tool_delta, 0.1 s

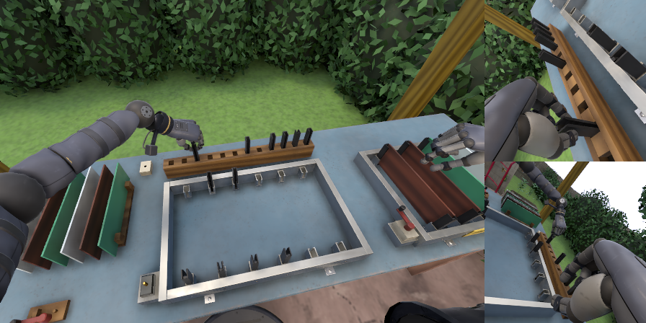R 451 386 323, -49 87 12, -84 -50 21, 10, tips 15 29 125, 15 64 126, 6 44 74, -10 40 66, -21 39 60. L -169 537 519, 0 97 26, -98 5 -18, 3, tips 15 -34 124, 16 -60 125, 6 -44 72, -10 -40 64, -21 -39 58. Base. Camera 660, 0 76 65, 100 0 0

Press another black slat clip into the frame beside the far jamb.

R500500500500500500501t500499500i499500500m500500500r500500500l501500499 L496499487500500500497t501489497i502510497m500500497r500500498l501500498 B500500500
